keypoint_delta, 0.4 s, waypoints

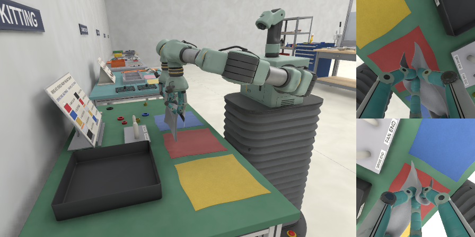R -56 301 1022, 0 100 0, 97 0 24, 0, tips 0 -6 147, 5 6 148, -9 6 145. L -16 301 854, 0 100 0, -97 0 -24, 3, tips 0 11 144, 6 -3 143, -10 -6 142. Base. Camera 481, -2 37 93, 100 5 0

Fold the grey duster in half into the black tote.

R499500501491501498511501502t500518489i478485483m517490488 L499500501505500501497500499t500489494i485508490m511506493 B480378500
